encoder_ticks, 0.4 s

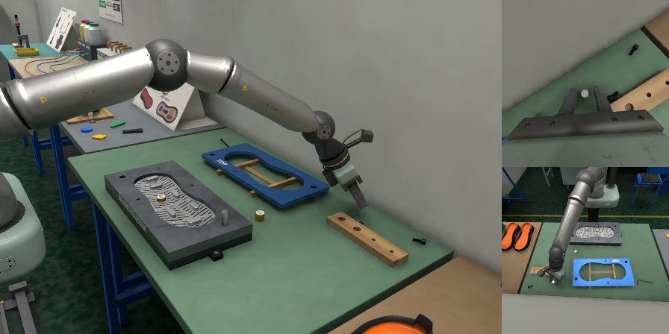R joints 9 69 -18 52 13 27 9, 815 -267 48, 49 -28 -83, -50 -87 0, 33. Torso joints 520. Base. Camera 47 -823 538, 55 72 -42, 80 -59 4
2156,2830,1845,2642,2200,2360,2147,33,520,0,0,2048

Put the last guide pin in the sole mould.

2156,2827,1845,2643,2200,2362,2147,0,520,0,0,2048
